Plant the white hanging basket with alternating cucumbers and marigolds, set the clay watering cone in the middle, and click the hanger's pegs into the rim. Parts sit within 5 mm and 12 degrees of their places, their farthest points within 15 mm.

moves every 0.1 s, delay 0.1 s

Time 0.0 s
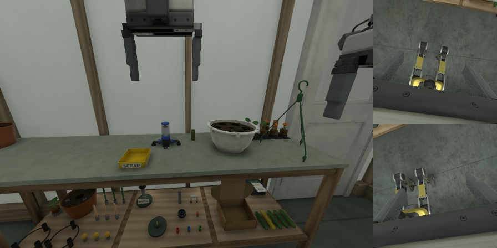C517 R579514303500600500600500500110e603486241 L489497316500600500600500500110e451477266 E500517

hold
R500498500 L500499500
R500494500e500494500 L500494500e500494500
R500489500e500488500 L500489500e500488500
R500484500e501483500 L500484500e499482500
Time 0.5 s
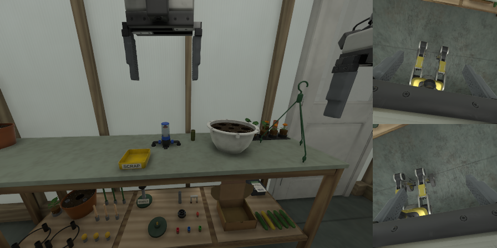C517 R579513303500600500600500500110e603486241 L489497316500600500600500500110e451477266 E500517

R500480500e500480500 L500479500e500480500
R500475500e499477500 L500475500e504479500
R500474500e498477501 L500474500e508478496
R500476500e499478500 L500476500e508477495
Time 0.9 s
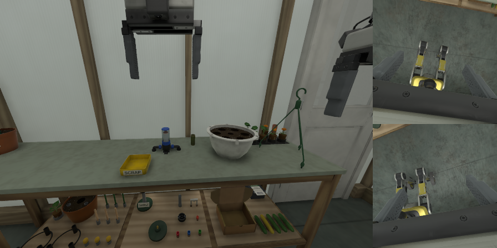C517 R579512303500600500600500500110e603485241 L489496316500600500600500500110e453477266 E500517

R500478500e500479500 L500478500e504478497
R500479500e500479500 L500479500e501479499
R500481500e501480500 L500480500e496480502
R500481500e500479500 L500480500e497480502
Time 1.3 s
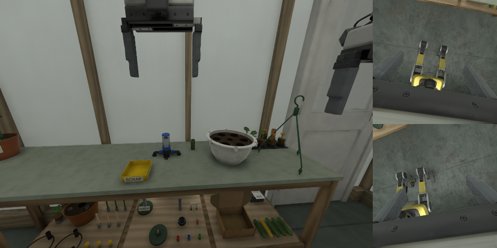C517 R579512303500600500600500500110e602485241 L489496316500600500600500500110e453477265 E500517

R500479500e500479500 L500480501e500479500
R500478500e500479500 L500479500e502479499
R500479500e500479500 L500478500e502479498
R500479500e500479500 L500479500e500479500
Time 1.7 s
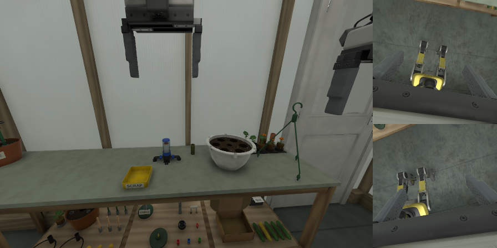C517 R579512303500600500600500500110e602485241 L489496316500600500600500500110e454477265 E500517

R500480500e500479500 L500480500e498479501
R500479500e500479500 L500480500e499479500
R500479500e500479500 L500479500e500479500
R500479500e500479500 L500479500e500479500
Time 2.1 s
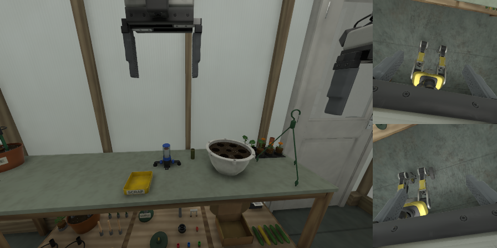C517 R579512303500600500600500500110e602485241 L489496316500600500600500500110e453477265 E500517

R500480500e500479500 L500479500e499479500
R500481500e501480500 L500481500e496480503
R500484500e502481500 L500484500e491481505
R500489500e502485499 L500489500e492483502
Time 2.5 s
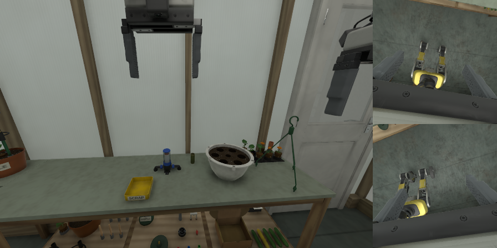C517 R579513303500600500600500500110e603485241 L489497316500600500600500500110e451477266 E500517

R500495500e501492500 L500494500e497491500
L500498500
hold
hold
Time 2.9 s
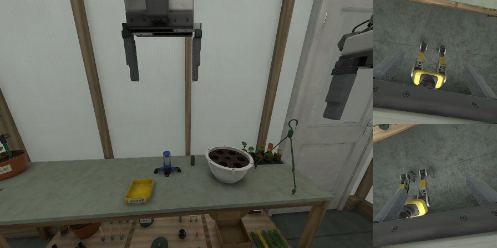C517 R579514303500600500600500500110e603486241 L489497316500600500600500500110e450477266 E500517

hold
B500500499
B500500494
B500500487
B500500478
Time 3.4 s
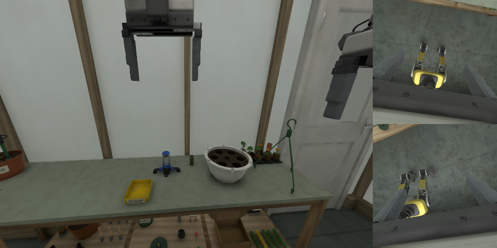C517 R579514303500600500600500500110e603486241 L489497316500600500600500500110e451477266 E500517

L501500500 B500500469
B500500461
B500500453
R501500499 B500500446
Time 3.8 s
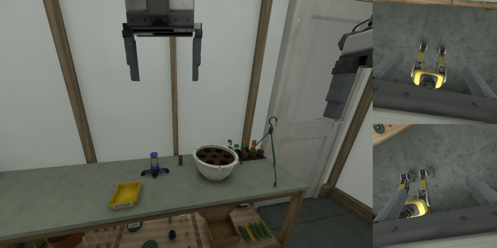C517 R579514303500600500600500500110e603486241 L489497316500600500600500500110e451477266 E500517

B500500440
L501500499 B500500435
B500500430
L501499500 B500500426
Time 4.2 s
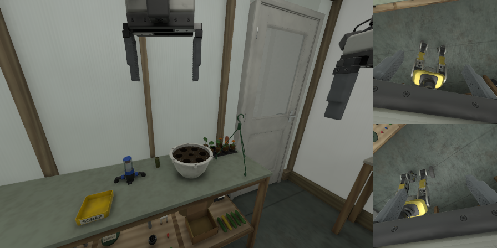C517 R579514303500600500600500500110e603486240 L489498316500600500600500500110e451477266 E500517

B500500422
B500500420
B500500419
B500500418
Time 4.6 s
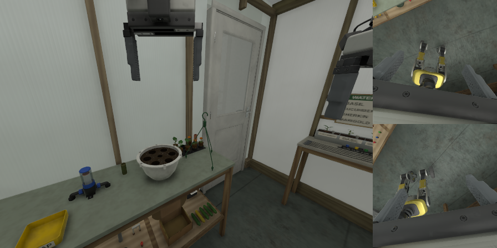C517 R579514303500600500600500500110e603486240 L489497316500600500600500500110e451477266 E500517

B500500418
B500500419
B500500422
B500500425
